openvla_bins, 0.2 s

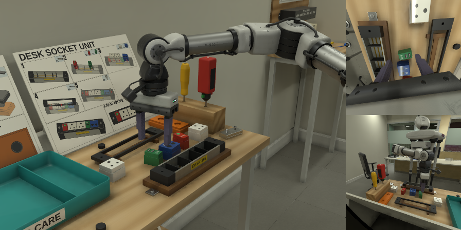R -47 56 993, -1 94 35, -90 -16 41, 62. Base. Camera 1281, 1 -94 -35

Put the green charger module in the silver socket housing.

128 130 129 128 129 129 144 128 128 128
